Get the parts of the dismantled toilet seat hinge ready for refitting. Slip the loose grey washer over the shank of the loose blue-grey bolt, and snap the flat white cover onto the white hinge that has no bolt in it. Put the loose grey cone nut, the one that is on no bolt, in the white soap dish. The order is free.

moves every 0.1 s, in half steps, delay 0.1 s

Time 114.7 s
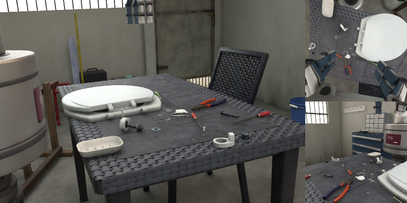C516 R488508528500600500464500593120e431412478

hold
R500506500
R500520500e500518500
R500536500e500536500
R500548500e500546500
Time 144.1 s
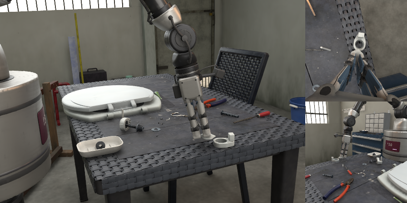C516 R531580450520598498489500401011e466452447

R535508493
R528506495
R520504498
R512502499
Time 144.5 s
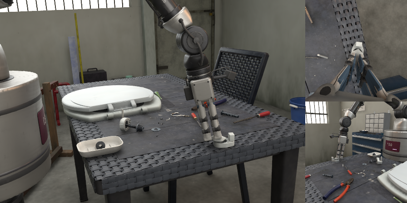C516 R538581449520598498491500400011e469458446

R506502499
hold
R500500500
hold
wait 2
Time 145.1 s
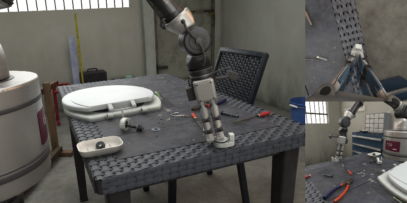C516 R539582449520598498491500400011e470459446

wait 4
R500502500
R500504500
R500504500
R500504500
R500504500
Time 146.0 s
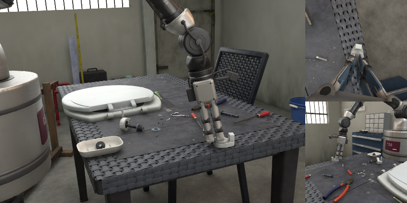C516 R539582449520598498491500400011e470459446

R500504500
R498504500500498502500
R500506500500498504500
R500510500501500508500
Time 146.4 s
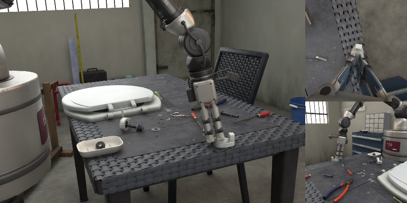C516 R539582449520598498492500400011e470460446

R500512500501502510500
R500516500501500512500
R500520500501500512500
R500526500501500510500
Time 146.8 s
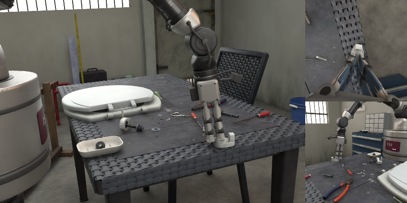C516 R539583449513599499491500400011e471462446

R500528500501500510500
R500530500501500510500
R500532500
R498532500499500508500
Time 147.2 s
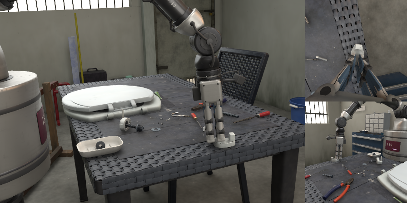C516 R540583449510599499491500400011e472465445

hold
R498532500501500506500
hold
hold
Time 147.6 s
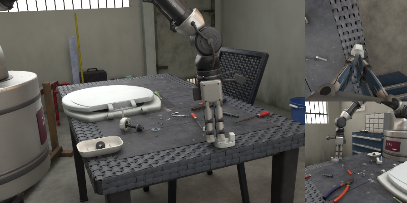C516 R540583449510600499491500400011e472465446

R498530500
R498526500
R500518500500500504500
R500508500
R500500500500500502500
R498492500
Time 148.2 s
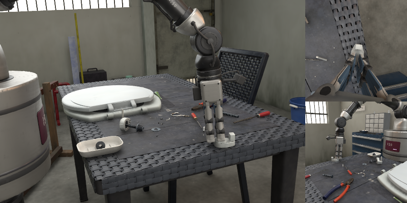C516 R540583449509600499491500400011e472465445

R498488500500500500500
R500488500
hold
hold
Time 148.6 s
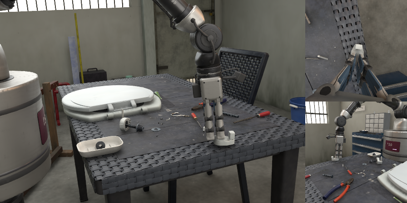C516 R539581449509600499491500400011e472463445

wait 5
R502502500
R502504500
R500508500
R498508500
